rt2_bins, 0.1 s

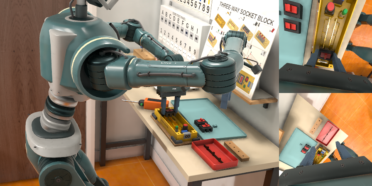R 481 -192 219, 0 0 -100, -65 -76 0, 66. L 413 89 55, 0 0 -100, -100 1 0, 43. Base. Camera -215 -1203 732, 33 86 -39, 94 -33 6

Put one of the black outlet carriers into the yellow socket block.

0 128 128 128 128 128 128 101 128 128 125 128 128 128 182 128 128 128
